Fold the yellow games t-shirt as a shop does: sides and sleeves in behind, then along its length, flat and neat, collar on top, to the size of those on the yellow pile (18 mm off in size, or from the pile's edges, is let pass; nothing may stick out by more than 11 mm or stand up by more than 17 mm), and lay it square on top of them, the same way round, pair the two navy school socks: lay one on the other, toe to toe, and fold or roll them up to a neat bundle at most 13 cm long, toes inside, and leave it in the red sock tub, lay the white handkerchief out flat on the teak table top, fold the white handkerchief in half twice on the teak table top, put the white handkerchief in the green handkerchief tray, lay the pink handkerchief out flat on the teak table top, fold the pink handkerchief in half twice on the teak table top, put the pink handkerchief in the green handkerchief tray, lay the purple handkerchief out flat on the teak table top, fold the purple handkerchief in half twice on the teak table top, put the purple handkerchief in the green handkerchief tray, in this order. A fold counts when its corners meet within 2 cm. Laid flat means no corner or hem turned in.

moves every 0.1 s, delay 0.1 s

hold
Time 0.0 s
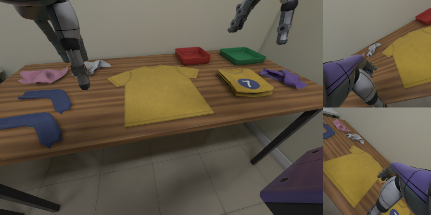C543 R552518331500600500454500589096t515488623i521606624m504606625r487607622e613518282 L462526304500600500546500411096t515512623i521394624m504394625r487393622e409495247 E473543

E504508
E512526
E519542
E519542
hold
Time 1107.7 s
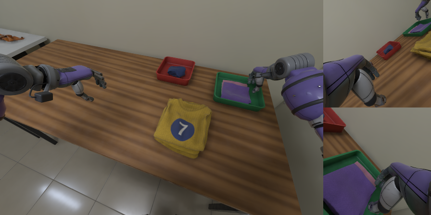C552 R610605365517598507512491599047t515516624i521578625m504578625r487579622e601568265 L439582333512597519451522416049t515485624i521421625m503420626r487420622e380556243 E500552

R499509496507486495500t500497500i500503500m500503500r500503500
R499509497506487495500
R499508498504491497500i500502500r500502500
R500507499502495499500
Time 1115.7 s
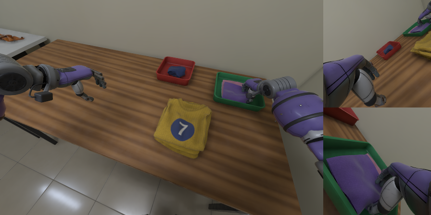C552 R611620364525596514503485599059t515510624i521584626m504584626r487582622e600574259 L439582333512597519451522416049t515485624i521421625m503420626r487420622e380556243 E500552

Rr500506499
hold
R500500500
hold
R500497500t500499500r500498500
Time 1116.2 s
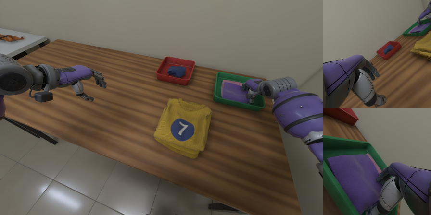C552 R611620364525596514503485599072t515503625i521591626m504590625r487591621e601574258 L439582333512597519451522416049t515485624i521421625m503420626r487420622e380556243 E500552

R501490500t500504500i500498500m500498500r500495500
R502482500t500502500i500497500r500498500
R502477500499502502500i500499500m500499500r500496500
R500475504498505504500t500499500m500499500r500498500
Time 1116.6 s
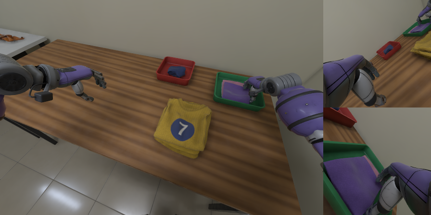C552 R611614364525596514503485599069t515505625i521588626m504589625r487588621e602573258 L439582333512597519451522416049t515485624i521421625m503420626r487420622e380556243 E500552

R499476512496508508500t500503500i500496500m500495500r500496500
R498480518495510509500t500508500i500491500r500495500
R497483520495509508500t500509500i500496500m500495500r500495500
R497489516496507506500t500503500i500496500m500495500
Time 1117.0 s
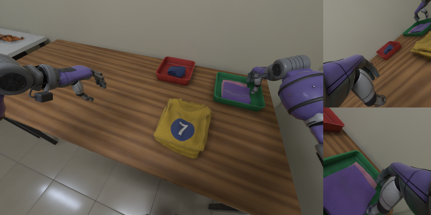C552 R610605369515599506516492598059t515510625i521583626m504584625r487582621e600569266 L439582333511597519451522416049t515485624i521421625m503420626r487420622e380556243 E500552

R498495508t500503500i500497500
R499498502500501501500t500501500i500498500m500499500
Rt500499500m500499500
R501500500t500501500i500498500
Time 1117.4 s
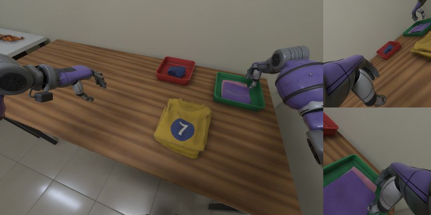C552 R610603372511599503521495598052t515513625i521580626m504581625r487580621e596566273 L439582333511597519451522416049t515485624i521421625m503420626r487420622e380556243 E500552

Rt500507499i500495499m500497499
Rt500501500i500499500m500499500
R499500501t500501500i500501500m500499500r500499500
R497501505501501501500i500501500
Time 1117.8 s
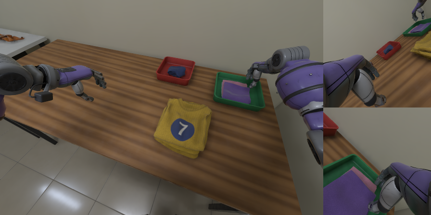C552 R610603372511599503521495598047t515516625i521578625m504579625r487580621e596566273 L439582333512597519451522416049t515485624i521421625m503420626r487420622e380556243 E500552

R496502508501502501500t500501500i500499500r500497500
R495503510501502501500t500506499i500496500m500499500
R494503511502502502500t500503500i500497500m500497500r500497500
R494504512502503502500t500504500m500498500
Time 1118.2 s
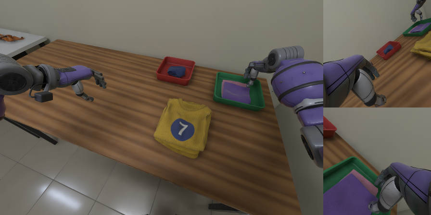C552 R608604375509599504523494597044t515518624i521576625m504578625r487578621e594566275 L439582333511597519451522416049t515485624i521421625m503420626r487420622e380556243 E500552

R495506512502503502500t500499500i500499500
R495507511502503502500t499500500r500497500
R495508509503503502500t500505499i500497500m500498500r500495500
R496509507503503502500t500503500i500496500m500496500r500497500
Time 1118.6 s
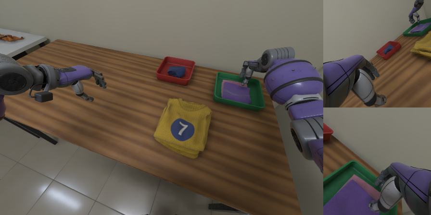C552 R605606380506600507528492596041t515519624i521575625m504576625r487575621e589565279 L439582333511597519451522416049t515485624i521421625m503420626r487420622e380556243 E500552

R498510505502503502500t500504500i500496500m500495500r500497500
R499510503502503502500m500495500
R500511501t500503500i500498500m500499500r500498500
R500513500t500499500i500499500m500499500r500499500
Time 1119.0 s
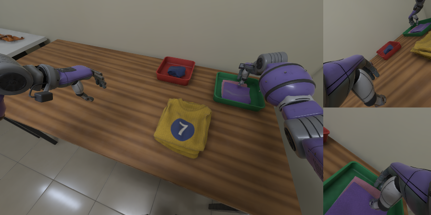C552 R604611382504599510532490594032t515524624i521570625m504571625r487571621e587566280 L439582333511597519451522416049t515485624i521421625m503420626r487420622e380556243 E500552

R500514500t500502500i500498500r500499500
R500513500t500506499i500496499m500497500
R500511500t500501500i500499500m500500501
R500509500i500501500m500499500
